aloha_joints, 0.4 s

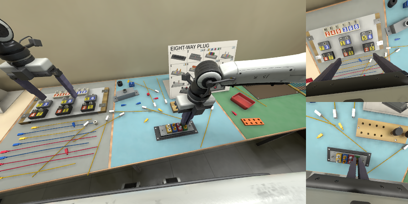R joints 101 47 -108 123 -89 78 69, 370 -181 60, 0 0 -100, 8 -100 0, 7. L joints 120 54 -124 82 108 -84 22, 510 390 147, 0 0 -100, 0 -100 0, 128. Torso joints 283. Base. Head -6 50. Camera 146 -8 486, 64 -6 -76, -10 -100 0
[2.089, 0.943, -2.164, 1.427, 1.888, -1.460, 0.377, 1.00, 1.766, 0.829, -1.889, 2.145, -1.553, 1.357, 1.212, 0.06, 0.283, 0.000, 0.000, 0.000, -0.100, 0.870]

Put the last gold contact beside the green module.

[2.085, 0.937, -2.164, 1.419, 1.890, -1.461, 0.374, 1.00, 1.726, 0.822, -1.910, 2.132, -1.598, 1.326, 1.213, 0.00, 0.283, 0.000, 0.000, 0.000, -0.098, 0.870]
